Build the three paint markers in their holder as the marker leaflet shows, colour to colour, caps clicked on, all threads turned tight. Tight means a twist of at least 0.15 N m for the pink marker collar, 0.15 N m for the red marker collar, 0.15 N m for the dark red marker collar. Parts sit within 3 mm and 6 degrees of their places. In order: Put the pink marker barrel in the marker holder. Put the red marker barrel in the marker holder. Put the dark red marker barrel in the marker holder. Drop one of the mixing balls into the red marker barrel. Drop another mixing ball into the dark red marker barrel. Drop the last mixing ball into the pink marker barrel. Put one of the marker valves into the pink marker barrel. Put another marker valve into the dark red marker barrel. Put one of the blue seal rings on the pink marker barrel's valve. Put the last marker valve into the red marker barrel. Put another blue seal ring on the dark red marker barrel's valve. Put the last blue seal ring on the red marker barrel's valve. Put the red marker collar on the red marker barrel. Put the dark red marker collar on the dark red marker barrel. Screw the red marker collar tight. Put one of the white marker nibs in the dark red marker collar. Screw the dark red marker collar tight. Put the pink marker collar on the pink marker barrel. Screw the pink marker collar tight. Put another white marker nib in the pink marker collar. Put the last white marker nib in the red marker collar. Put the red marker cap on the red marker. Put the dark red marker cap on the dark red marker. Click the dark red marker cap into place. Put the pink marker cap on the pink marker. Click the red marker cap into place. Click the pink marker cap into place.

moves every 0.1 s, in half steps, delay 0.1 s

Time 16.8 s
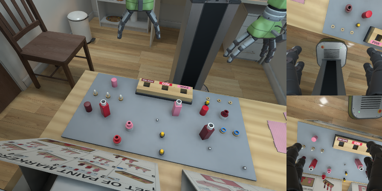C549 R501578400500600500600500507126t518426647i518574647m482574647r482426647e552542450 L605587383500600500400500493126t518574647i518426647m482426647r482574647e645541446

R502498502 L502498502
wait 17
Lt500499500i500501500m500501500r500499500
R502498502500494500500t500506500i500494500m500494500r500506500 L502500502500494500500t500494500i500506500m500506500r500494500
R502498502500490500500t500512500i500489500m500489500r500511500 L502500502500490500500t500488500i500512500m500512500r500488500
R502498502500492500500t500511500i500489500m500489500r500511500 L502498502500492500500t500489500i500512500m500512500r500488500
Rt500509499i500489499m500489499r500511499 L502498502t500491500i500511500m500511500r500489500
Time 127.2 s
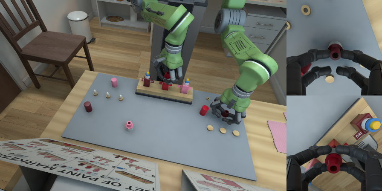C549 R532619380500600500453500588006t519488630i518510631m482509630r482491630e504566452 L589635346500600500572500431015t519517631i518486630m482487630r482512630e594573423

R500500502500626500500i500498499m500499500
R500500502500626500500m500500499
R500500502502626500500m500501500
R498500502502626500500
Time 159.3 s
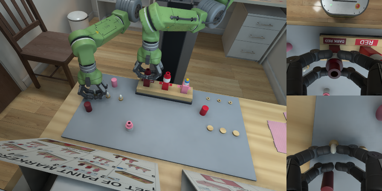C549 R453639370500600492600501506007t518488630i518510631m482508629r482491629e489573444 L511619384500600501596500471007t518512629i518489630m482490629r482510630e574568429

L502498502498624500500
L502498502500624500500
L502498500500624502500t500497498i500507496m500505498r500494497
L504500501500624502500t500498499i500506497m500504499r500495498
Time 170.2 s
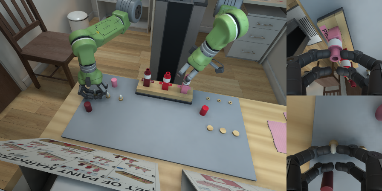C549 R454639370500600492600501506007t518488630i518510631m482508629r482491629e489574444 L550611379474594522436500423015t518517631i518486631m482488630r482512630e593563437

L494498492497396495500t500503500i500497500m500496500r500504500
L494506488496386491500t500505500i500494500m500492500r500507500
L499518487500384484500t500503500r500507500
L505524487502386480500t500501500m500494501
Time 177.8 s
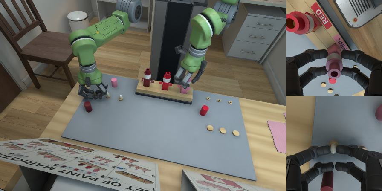C549 R454639370500600492600501506007t518488630i518510631m482508629r482491629e489574444 L553618376500600500567500574022t518519630i518481630m482481631r482519631e593573440

L502498500500376500500
L500500502500414500500t500496500i500505500m500505500r500495500
L502500502500462500500t500497500i500505500m500505500r500495500
L502500502
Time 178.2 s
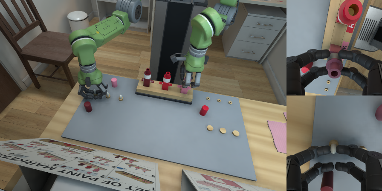C549 R454639370500600492600501506007t518488630i518510631m482508629r482491629e489574444 L553618376500600500494500600013t518514630i518485630m482485631r482514631e592575439

Lt500502500i500501500m500501500r500499500
L502498502500504500500t500500499i500503498m500503498r500497498
L502500502500540500500t500499498i500504497m500505497r500496497
L502500500500588500500t500499499i500502498m500503498r500497498
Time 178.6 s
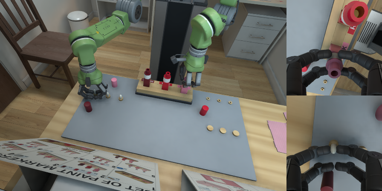C549 R454639370500600492600501506007t518488630i518510631m482508629r482491629e489574444 L553618376500600500491500600010t518514630i518488630m482488631r482512631e592575439

L500500500500618502500t500498499i500504498m500504498r500495498
L500498502500626502500t500497500
L502498502500626500500t500497499i500505498m500504498r500494497
L502498502498626500500t500497499i500506497m500505498r500494497
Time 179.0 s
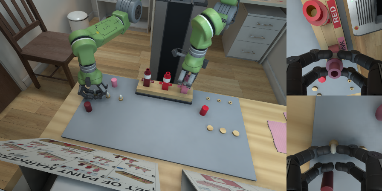C549 R454639370500600492600501506007t518488630i518510631m482508629r482491629e489574444 L553618376500600500559500580007t518512629i518489629m482490629r482511630e593574440

L502498500500626500500t500497498i500507497m500506497r500493496
Re500502498 L500500502500626500500m500506497e502482502
L502500500500626500500t500496499i500508497m500507497r500492497
L502498502500626500500
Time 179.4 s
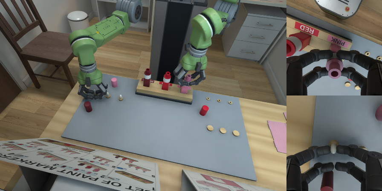C549 R454639370500600492600501506007t518488630i518510631m482508629r482491629e489574444 L553618376500600500600500504006t518511629i518490629m482491629r482510630e593572440

L502498500500626500500i500507497m500506497
L500500500500626502500t500498499i500505498m500504498r500494497
L502500502500626502500t500499499i500504498m500503498r500496498
L502500502498626500500i500503499m500502499
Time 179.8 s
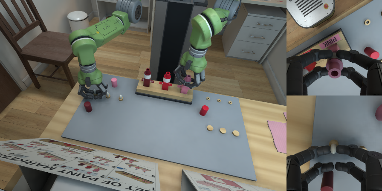C549 R454639370500600492600501506007t518488630i518510631m482508629r482491629e489574444 L553618376500600501566501425005t519510630i518490630m482491630r482510631e593569440

L502500502498626500500t500500499i500502499m500501499r500497499
L500500500500626500500t500501500r500498499
L500500500500624500500i500501499
L500500500500624502500
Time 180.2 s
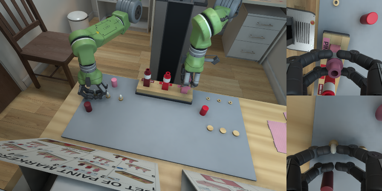C549 R454639370500600492600501506007t518488630i518510631m482508629r482491629e489574444 L553619376500600500483500402006t519511630i518489630m482490630r482510631e593566441

L502500502500626502500t500499500i500502500
L502500502500626500500i500503499m500502499r500496498
L502500502500626500500i500504499m500503499
L500500502500626500500i500503499
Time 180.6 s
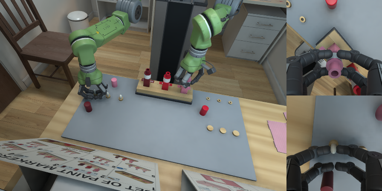C549 R454639370500600492600501506007t518488630i518510631m482508629r482491629e489574444 L553619376500600500413500451006t519511630i518489630m482490630r482511631e594564441

L502500502500626502500m500502499
L502500502500626502500r500497498
L502500502500626500500t500501500i500501500m500500499r500499499
L500500500498620500500t500504500i500496500m500495500r500504499
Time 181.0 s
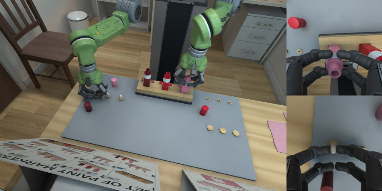C549 R454639370500600492600501506007t518488630i518510631m482508629r482491629e489574444 L553619376500600500407500537006t519511630i518489630m482491630r482511631e594561441

L500500502500548500500t500507501i500492501m500491501r500507500
L502498502500452500500t500507501i500492501m500491501r500508501
L502498500500390500500i500494501m500493501r500506501
L502498500500374500500i500497500m500497500
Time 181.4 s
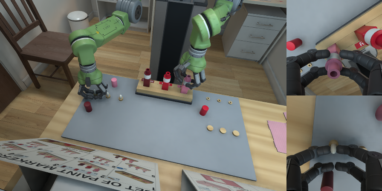C549 R454639370500600492600501506007t518488630i518510631m482508629r482491629e489574444 L553619376500600500424500565018t519517631i518483631m482484631r482516630e594560441

L502500502500374500500r500501500
L500500502500374500500
L500500502500374500500
L502498500500374500500
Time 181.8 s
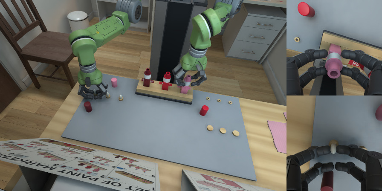C549 R454639370500600492600501506007t518488630i518510631m482508629r482491629e489574444 L553619376500600500402500482023t519520631i518481631m482481631r482519631e594563441

L502498500500374500500
L502498502500374500500
L502500502500374500500
L502500502500374500500
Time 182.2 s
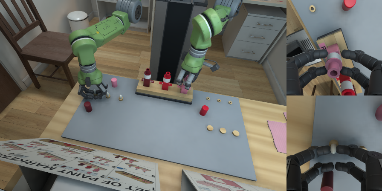C549 R454639370500600492600501506007t518488630i518510631m482508629r482491629e489574444 L553619376500600500452500412023t519519631i518481631m482481631r482519631e594566441

L500500500500374500500
L500498500500374500500
L500498500500374500500
L502500502500374500500
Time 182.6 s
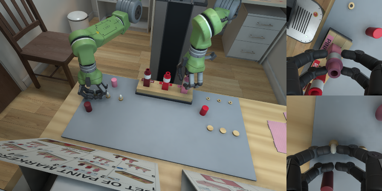C549 R454639370500600492600501506007t518488630i518510631m482508629r482491629e489574444 L553619376500600500539500408023t519519631i518481631m482481631r482519631e593569441

L502500502500376500500
L502500502502374500500
L500498502502374500500
L502498500500374500500
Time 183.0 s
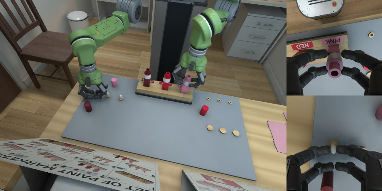C549 R454639370500600492600501506007t518488630i518510631m482508629r482491629e489574444 L553619376500600500596500472023t519519631i518481631m482481631r482519631e593571440

L502500500500374500500
L502500502500374500500
L502500502500374500500
L502498502500376500500t500497500i500502500m500502500r500498500
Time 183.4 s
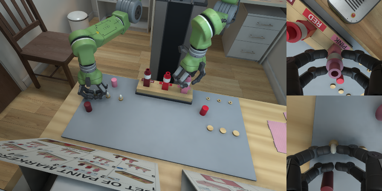C549 R454639370500600492600501506007t518488630i518510631m482508629r482491629e489574444 L553619376500600500582500558023t519519631i518481631m482481631r482519631e593573440

L500498502500374500500t500494500i500505500m500505500r500495500
L502498500500378500500i500505500r500495500
L502500500500414500500t500496500i500505500m500505500r500495500
L502500500500462500500t500497500i500505500m500505500r500495500
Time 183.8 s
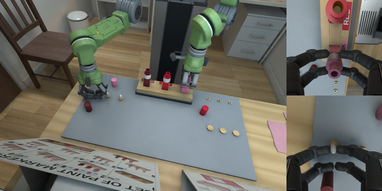C549 R454639370500600492600501506007t518488630i518510631m482508629r482491629e489574444 L553619376500600500508500600015t519515631i518484631m482484631r482516631e593575439

hold
Lt500500498i500503498m500503498r500497498
L502498502500504500500t500499498i500504497m500504497r500496497
L502498502500540500500i500505497m500504497r500495497
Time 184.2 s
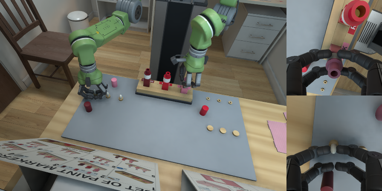C549 R454639370500600492600501506007t518488630i518510631m482508629r482491629e489574444 L553619376500600500491500600008t519512631i518488631m482488631r482512631e592575439

L500498502500588502500t500498499m500504498
L500500502500618502500r500496498
L502500502500626500500t500498499i500504498m500503499r500495498
L502500502500626500500t500497498i500505497m500504498r500494497
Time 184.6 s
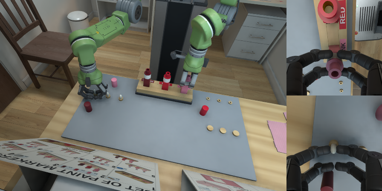C549 R454639370500600492600501506007t518488630i518510631m482508629r482491629e489574444 L553619376500600500541500591006t519512630i518490629m482490629r482510630e593574440

Re500502498 L502498500500626500500e502484502
L502498500500624500500t500495498i500508497m500506498r500492497
L502500502500626500500
L500500502500626502500t500496499i500507497
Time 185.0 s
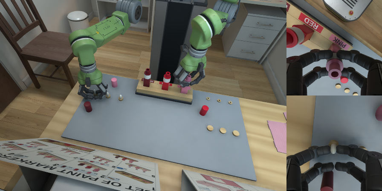C549 R454639370500600492600501506007t518488630i518510631m482508629r482491629e489575444 L553619376500600500596500526005t519511629i518490629m482491629r482510630e593572440

L502500502500626502500t500497499i500506497m500505498r500493497
L502498502500626500500t500498499i500505498m500504499r500495498
L502498502498626500500i500504498m500502499r500496498
L500498502498626500500t500499500i500503499
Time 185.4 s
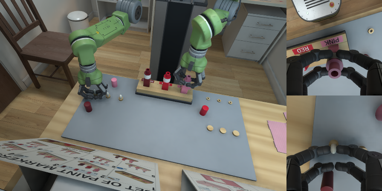C549 R454639370500600492600501506007t518488630i518510631m482508629r482491629e489575444 L553619376500600501581500442005t519510630i518490630m482491630r482510631e593570440

L502500500500626500500m500501500r500497499
L502500500500626500500
L502500500500626502500t499500500i500502499r500498499
L502500502500626500500m500500499
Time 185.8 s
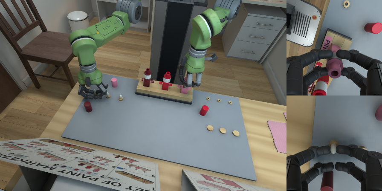C549 R454639370500600492600501506007t518488630i518510631m482508629r482491629e489575444 L553619376500600500506500400005t519511630i518490631m482491630r482510631e593567441

L500500502500626500500
L500500502500626500500
L502498502500626502500m500501500
L502498502500626502500
